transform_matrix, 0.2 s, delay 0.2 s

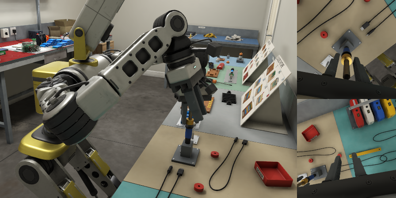R 469 -304 269, 42 -8 -91, -19 -98 -1, 28. L 443 -60 141, 0 0 -100, -90 -44 0, 35. Base. Camera 465 -912 517, -18 92 -35, 98 21 5
right matrix: 0.889 -0.193 0.416 0.469 -0.177 -0.981 -0.077 -0.304 0.423 -0.006 -0.906 0.269; gripper: 0.028
left matrix: 0.437 -0.899 0.000 0.443 -0.899 -0.437 -0.001 -0.060 0.001 0.001 -1.000 0.141; gripper: 0.035
base: 0.000 0.000 0.000

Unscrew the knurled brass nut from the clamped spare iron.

right matrix: 0.889 -0.193 0.415 0.469 -0.177 -0.981 -0.077 -0.304 0.422 -0.006 -0.906 0.268
left matrix: -0.444 -0.896 0.000 0.443 -0.896 0.444 0.000 -0.060 0.000 0.000 -1.000 0.141
